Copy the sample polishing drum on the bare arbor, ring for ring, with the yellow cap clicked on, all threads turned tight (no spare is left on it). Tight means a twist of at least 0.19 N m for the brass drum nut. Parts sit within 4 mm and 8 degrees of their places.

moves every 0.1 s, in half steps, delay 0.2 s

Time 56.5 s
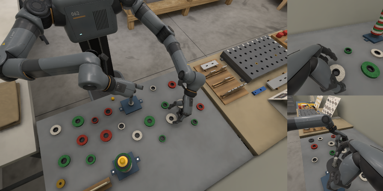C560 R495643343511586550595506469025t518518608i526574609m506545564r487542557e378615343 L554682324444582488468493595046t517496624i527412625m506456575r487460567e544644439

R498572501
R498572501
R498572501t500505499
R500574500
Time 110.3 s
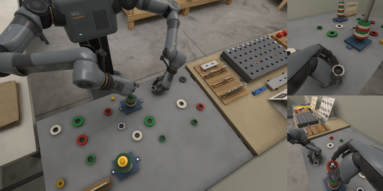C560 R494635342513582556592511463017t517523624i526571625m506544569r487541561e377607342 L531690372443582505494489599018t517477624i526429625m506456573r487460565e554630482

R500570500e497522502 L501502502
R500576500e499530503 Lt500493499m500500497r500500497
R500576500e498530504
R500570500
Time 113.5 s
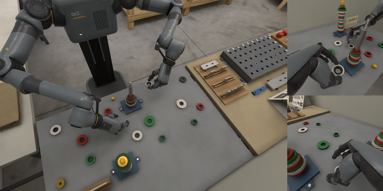C560 R483678313526582551580511441028t517516623i526577624m506544575r487540567e372623345 L520660360443582501486489598017t516477623i526429625m506456568r487459560e557624475

R495510491 L463412457498492501500r500499498
R498502497498502501500 L463410457500492500500m500500498r500499498
L460410457500492500500t501493499m500500498
L462418460498492501500
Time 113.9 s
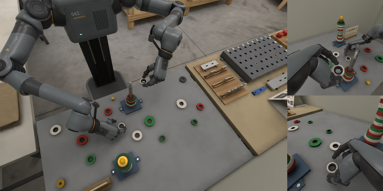C560 R481683310530582549576511436028t517516623i526577624m506544575r487540567e371624346 L513643352443582498481489598018t517477623i526430625m506455567r487458559e558621464

L477448477498494501500
L493482492
Lt501494499
Lt501496499i500504499m500500501r500500501
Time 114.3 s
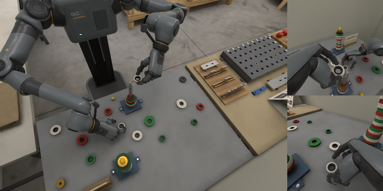C560 R481683309530582549576511436028t517516623i526577624m506544575r487540567e371624346 L506627343443582494475489596018t516477623i526430625m506455565r487458558e557618451

Lm500500502r500501502
R500500500 Lm500500503
L495500499r500501502
L487502498500498500500
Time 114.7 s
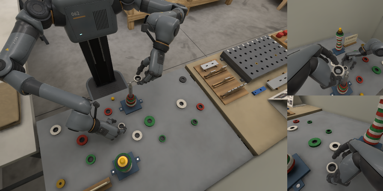C560 R481683309530582549576511436028t517516623i526577624m506544575r487540567e371624346 L506627343443582494475490596018t516477623i526430625m506456566r487458558e557618451

L476506498
L465510496500496500500
L465516496
L476522498500498500500
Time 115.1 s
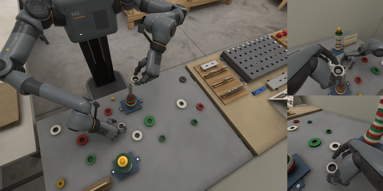C560 R481683309529582549576511436028t517516623i526577624m506544575r487540567e371624346 L503628343443582493474490596018t516477623i526430625m506455568r487459560e557618450

L488530500
L496532500
L500532500
L500534500
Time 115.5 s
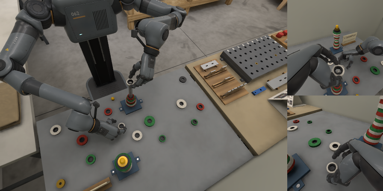C560 R481683309530582549576511436028t517516623i526577624m506544575r487540567e371624346 L498633342443582493473489596018t516477623i526430625m506455568r487459560e556621448

L500538500
L500548500
L500558500
L502568499500498500500
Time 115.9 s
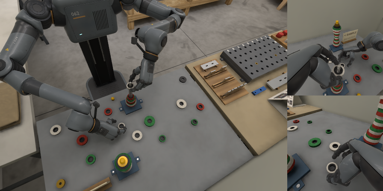C560 R481683309530582549576511436028t517516623i526577624m506544575r487540567e371624346 L498641342443582493473489596018t516477623i526430625m506455568r487459560e556624450

L502570499
L501568497
L499556498
L500536500
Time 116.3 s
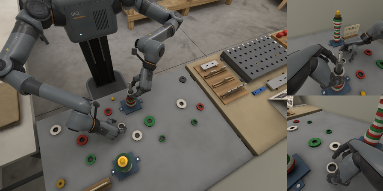C560 R481683309530582549576511436028t517516623i526577624m506544575r487540567e371624346 L498656343443582493472489596018t517478623i526430625m506455568r487459560e554630452

L500518500t501497500i500501500
Lt500501500i500501500
Li500499500
Lt500502500i500498500
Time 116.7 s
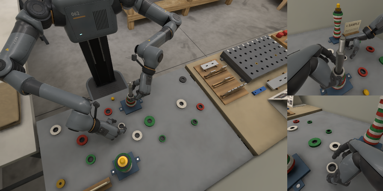C560 R481683309530582549576511436028t517516623i526577624m506544575r487540567e371624346 L498663343443582493473489596019t517478623i526430625m506455568r487459560e553634453

Lt500502500i500497500
Lt500503500i500497500
Lt500502500
Li500498500m500501503r500501503
